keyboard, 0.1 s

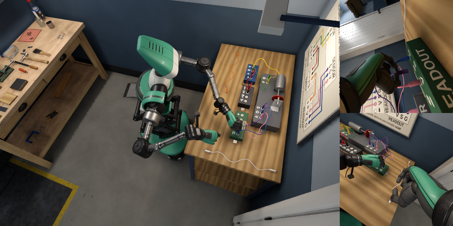R 112 1117 480, 5 94 35, 98 3 -21, 9, tips 18 30 107, 18 64 108, 6 44 74, -10 40 66, -22 39 60. L 340 1247 581, 90 35 -27, 25 9 96, 0, tips 17 -36 106, 21 -52 108, 7 -45 63, -10 -43 56, -22 -42 51. Base. Camera 1347, -10 86 50, 99 11 0

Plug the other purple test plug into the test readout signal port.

L> f2 w1 thumb 0 -2 0 index 0 1 -1
